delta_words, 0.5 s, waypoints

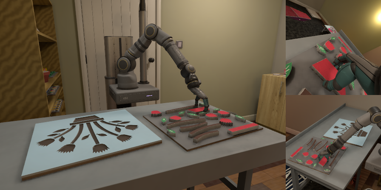R 299 305 893, -1 100 0, 41 1 -91, 46, tips 13 11 104, 18 70 105, 4 70 105. Base. Camera 329, 0 24 97, 100 2 0

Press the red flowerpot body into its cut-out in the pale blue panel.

R left 6 up 27 near 1 cw 3 close 17t500504500i500497500m500499500 B500500500
